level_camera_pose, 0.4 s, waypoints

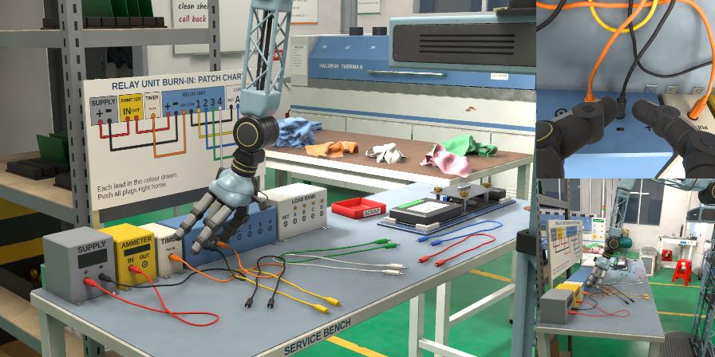R -122 487 1630, -34 92 18, -65 -9 -75, 12, tips 0 -19 175, 30 105 171, 0 16 177, -30 107 171. Base. Camera 571, 0 21 98, 100 1 0
R469622658466592518435491425012t500500500i500500500m500500500r500500500 B500500500

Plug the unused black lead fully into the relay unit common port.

R479609647467593518435491425013t500500501i500518487m500501501r500514489
